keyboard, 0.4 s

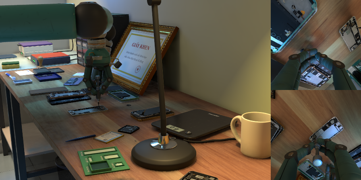R -133 314 1248, 0 100 0, -98 0 21, 5, tips 0 -11 146, 12 11 146, -12 12 146. L -161 357 1396, -20 95 -23, -34 -29 -90, 0, tips 0 6 145, 12 -4 146, -12 -3 146. Base. Camera 391, -1 25 97, 100 2 0

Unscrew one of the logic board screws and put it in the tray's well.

R> a1 s1 e27 x5
